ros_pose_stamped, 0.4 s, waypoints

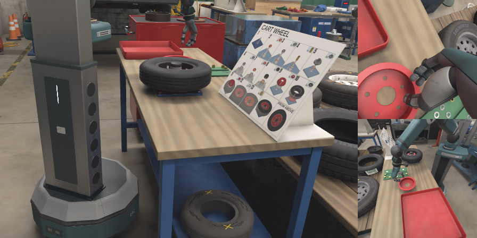R 576 -321 923, -36 23 -90, 76 -49 -43, 26, tips 15 26 124, 24 67 125, 7 68 125. Base. Camera -1268 -971 1261, 87 31 -39, 36 -93 5
pose: {position: {x: 0.5762, y: -0.3211, z: 0.9233}, orientation: {x: -0.858, y: -0.465, z: 0.105, w: 0.192}}
gripper: {position: 0.0261}
thumb: {thumb_x: 0.0152, thumb_y: 0.0263, thumb_z: 0.1241}
index: {index_x: 0.0236, index_y: 0.0670, index_z: 0.1252}
middle: {middle_x: 0.0069, middle_y: 0.0678, middle_z: 0.1252}
base: {forward: 0.0000, left: 0.0000, turn_left: 0.000}

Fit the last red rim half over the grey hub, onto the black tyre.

pose: {position: {x: 0.6192, y: -0.3388, z: 0.8545}, orientation: {x: -0.856, y: -0.469, z: 0.104, w: 0.190}}
gripper: {position: 0.0265}
thumb: {thumb_x: 0.0153, thumb_y: 0.0259, thumb_z: 0.1242}
